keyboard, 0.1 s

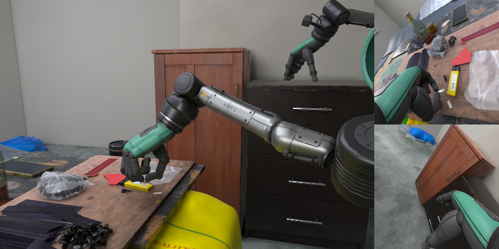R 380 58 1038, 0 100 0, -49 0 87, 96, tips 15 -12 123, 21 106 124, 4 106 125, -13 107 122, -28 104 102. L -94 251 602, 0 100 1, 98 0 18, 0, tips 17 -36 106, 19 -53 108, 6 -43 68, -10 -41 61, -22 -40 55. Camera 278, 0 20 98, 100 1 0

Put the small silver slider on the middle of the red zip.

L> a13 r6 w18 e2
